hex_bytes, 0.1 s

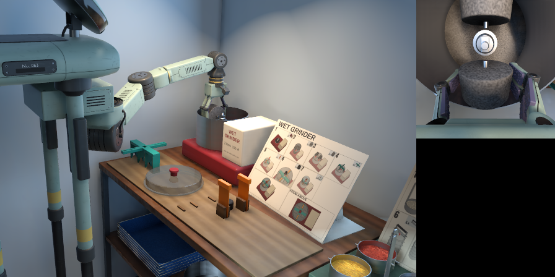R 49 527 1843, 0 100 1, -81 0 -58, 89. Base. Camera 1479, 1 33 95, 100 -4 0

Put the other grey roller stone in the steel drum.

8037FB88D80080080057A800800800
